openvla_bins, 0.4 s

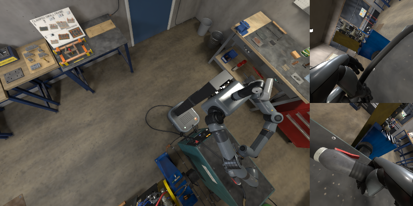R 714 646 1112, 12 13 98, -91 41 6, 0, tips 16 38 120, 23 46 123, 6 44 120, -13 48 121. L 662 560 1061, -1 67 74, 79 -45 42, 49, tips 17 -14 124, 26 -79 125, 6 -80 125, -16 -80 121. Base. Camera 1227, 7 -28 -96

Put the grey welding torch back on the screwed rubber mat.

128 128 128 128 128 128 0 128 128 128 128 128 128 128 128 128 128 128 128 128 128 128 128 128 128 90 128 125 128 128 133 128 128 133 128 128 133 128 128 128 128
